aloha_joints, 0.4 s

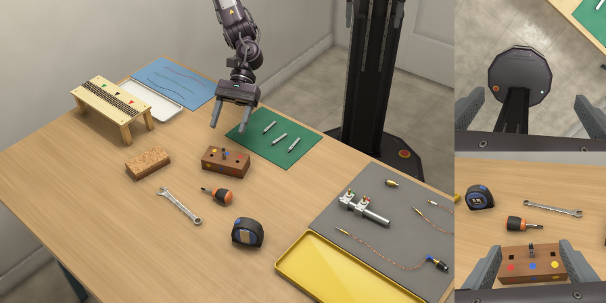R joints 73 82 -119 109 17 -38 93, 540 -419 918, 84 -20 -51, -23 -97 0, 70. L joints 138 2 -108 118 -51 35 -149, 301 -60 1090, 0 0 -100, 0 -100 0, 110. Torso joints 778. Camera 1491 -194 1755, -70 -17 -69, -16 98 -8
[2.415, 0.029, -1.889, 2.067, -0.888, 0.605, -2.598, 1.00, 1.271, 1.426, -2.070, 1.911, 0.300, -0.671, 1.621, 0.64, 0.778]

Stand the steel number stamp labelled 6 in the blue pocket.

[2.415, 0.028, -1.890, 2.064, -0.888, 0.605, -2.600, 1.00, 1.303, 1.519, -2.023, 2.013, 0.219, -0.686, 1.608, 0.64, 0.778]
